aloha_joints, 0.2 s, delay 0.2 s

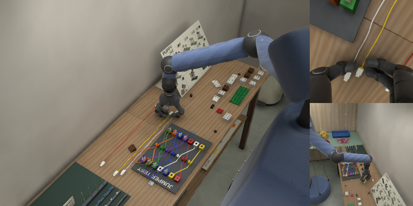R joints 71 44 -99 75 -66 -10 91, 813 -417 2, 1 -5 -100, 87 49 -2, 18, tips 0 -22 158, 15 19 159, -15 20 160. Torso joints 845. Base. Camera -80 654 1445, 49 -52 -69, -73 -68 -1
[1.241, 0.760, -1.727, 1.304, -1.156, -0.179, 1.592, 0.12, 0.000, -0.022, 0.158, 0.015, 0.019, 0.159, -0.015, 0.020, 0.160, 0.845, 0.000, 0.000, 0.000]

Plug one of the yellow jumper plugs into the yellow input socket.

[1.236, 0.757, -1.730, 1.297, -1.150, -0.182, 1.589, 0.09, 0.000, -0.022, 0.159, 0.015, 0.016, 0.160, -0.015, 0.013, 0.160, 0.845, 0.000, 0.000, 0.000]
